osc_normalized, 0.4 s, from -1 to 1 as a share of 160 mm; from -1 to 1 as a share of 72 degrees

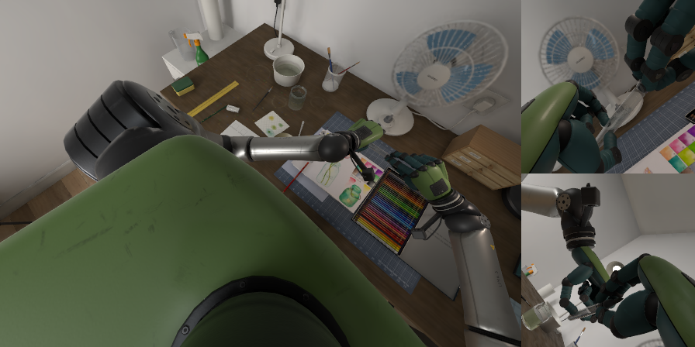R 517 -36 222, 29 86 -42, -31 50 81, 3, tips 16 37 124, 23 55 125, 6 56 125, -10 42 57, -22 41 52. L 550 44 177, 49 -12 -86, -86 9 -51, 3, tips 18 -34 107, 19 -57 108, 6 -45 62, -10 -43 56, -22 -42 51. Camera 86 43 675, 23 28 -93, 76 -65 0

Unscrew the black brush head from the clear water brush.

[0.001, 0.004, 0.010, -0.184, -0.553, 0.272, 1.00, 0.000, 0.000, 0.000, 0.000, 0.000, 0.000, 0.000, 0.000, 0.000, 0.000, 0.000, 0.000, 0.000, 0.000, 0.000, 0.000, 0.000, 0.000, 0.000, 0.000, 0.000, 1.00, 0.000, 0.000, 0.000, 0.000, 0.000, 0.000, 0.000, 0.000, 0.000, 0.000, 0.000, 0.000, 0.000, 0.000, 0.000]
